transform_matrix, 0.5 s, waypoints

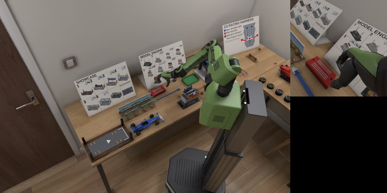R 409 -448 83, 18 4 -98, 89 -43 15, 67, tips 15 5 124, 24 88 126, 6 88 125, -10 40 66. Base. Camera 282 830 1447, 14 -62 -77, -98 -21 0
matrix: 0.415 0.892 0.179 0.409 0.903 -0.428 0.037 -0.448 0.110 0.146 -0.983 0.083; gripper: 0.067; thumb: 0.015 0.005 0.124; index: 0.024 0.088 0.126; middle: 0.006 0.088 0.125; ring: -0.010 0.040 0.066
base: 0.000 0.000 0.000

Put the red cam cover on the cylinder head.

matrix: 0.674 0.680 0.288 0.397 0.645 -0.732 0.217 -0.449 0.359 0.039 -0.933 0.072; gripper: 0.068; index: 0.024 0.088 0.125
